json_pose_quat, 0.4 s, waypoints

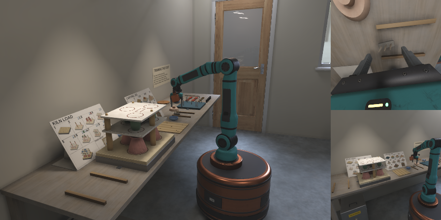R 447 -362 85, 0 0 -100, -96 26 0, 84. Base. Camera 533 1759 648, 1 -96 -27, -100 0 -3
{"arm": {"position": [0.447, -0.362, 0.085], "rotation": [0.002, -0.606, 0.795, -0.001], "gripper": 0.084}, "base": [0.000, 0.000, 0.000]}

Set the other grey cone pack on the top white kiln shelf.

{"arm": {"position": [0.447, -0.360, 0.016]}}
